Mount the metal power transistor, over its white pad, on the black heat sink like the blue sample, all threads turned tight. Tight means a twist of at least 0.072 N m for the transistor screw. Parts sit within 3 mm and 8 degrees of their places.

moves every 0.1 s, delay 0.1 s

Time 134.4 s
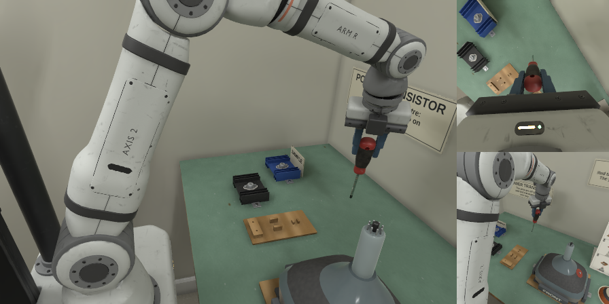C528 R578578392507596528596501471031e488498348

R537530481521468498500
R534532482521471501500
R529534482516477502500
R523533482510483502500
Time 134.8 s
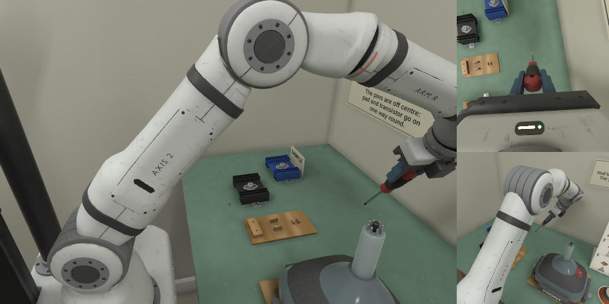C528 R595590383489583554598501519031e513513341

R516531482503491500500
R512532480498497499500
R508533478494499497500
R508534479492500497500
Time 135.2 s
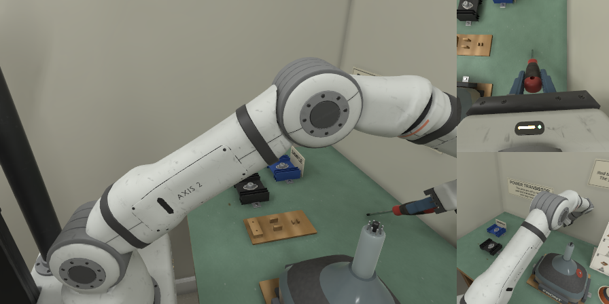C528 R603604375479579558594500535032e527529337

R506535482492500497500
R505536485492500497500
R504534489492500497500
R502529493493500498500
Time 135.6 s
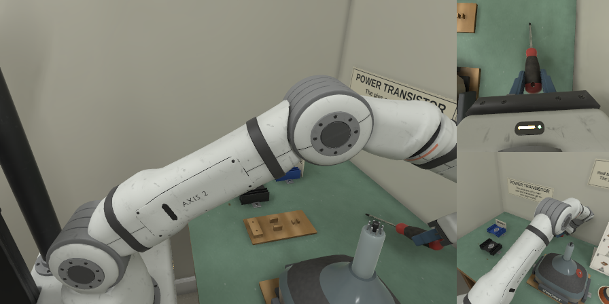C528 R606620367482585549594500535032e530534336

R501520496496500498500
R501510498497500499500
R500504499
hold
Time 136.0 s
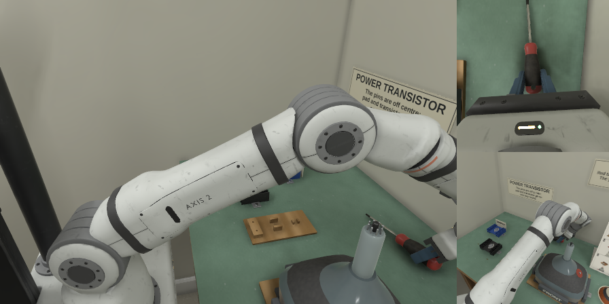C528 R607628365484588544594500535032e532537336

hold
R500501500499500499516
hold
hold
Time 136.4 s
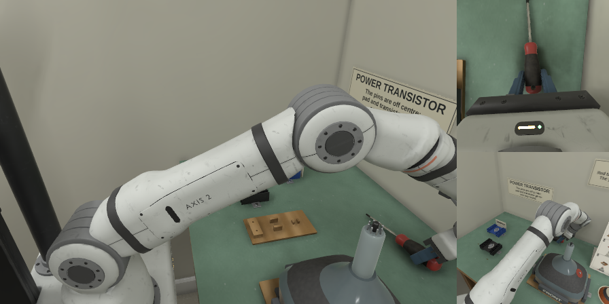C528 R607629365484589543594499535038e532537336

hold
R500498500
R500495500
R500491500
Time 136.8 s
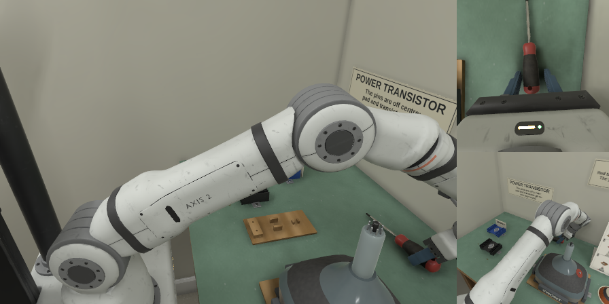C528 R607629365485589543594499535048e532537336

R500483500499500500500
R500474500497500499500
R500466499494500498500
R500461497490500496500
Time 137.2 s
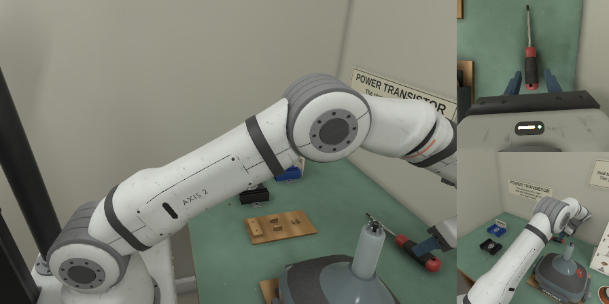C528 R607620365485591540594500535048e529533337

R501459496487500495500
R501460496486500495500
R501470497489500497500
R500481498492500498500
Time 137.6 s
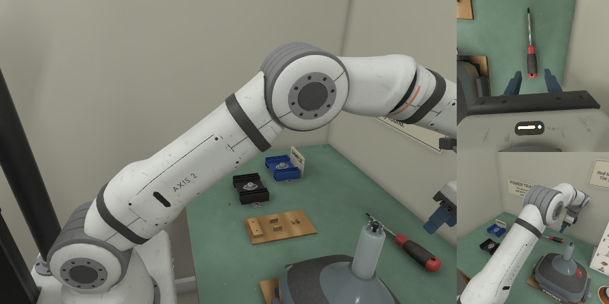C528 R607603364492597523594499535048e523524341

R501491499
hold
hold
hold
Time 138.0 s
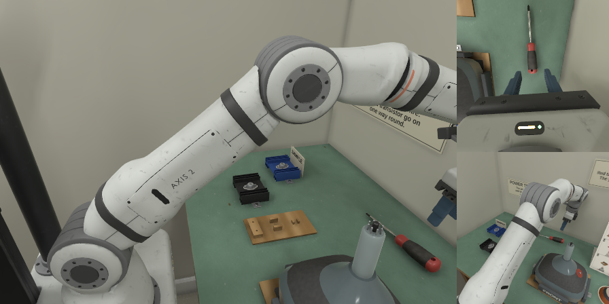C528 R608600363493598518594500535048e521522342

hold
hold
R499500500
hold
hold
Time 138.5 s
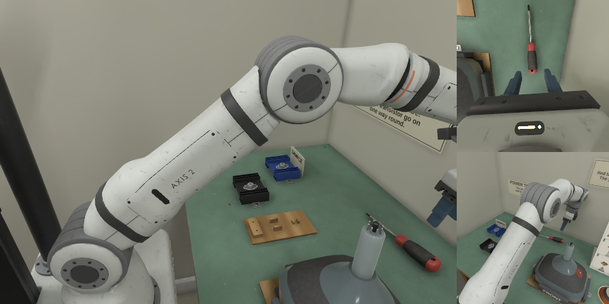C528 R607600363493598518594500535048e521522342

R500500500
hold
hold
hold
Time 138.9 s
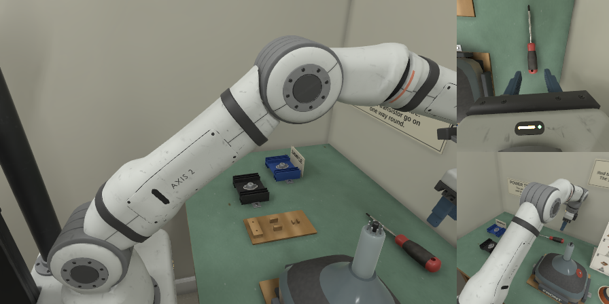C528 R607600363493598518594500535048e521522342

hold
hold
hold
hold
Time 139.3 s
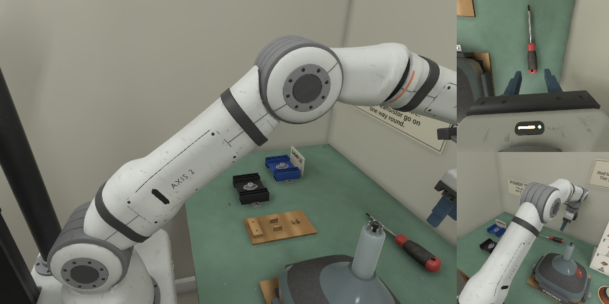C528 R607600363493598518594500535048e521522342

done
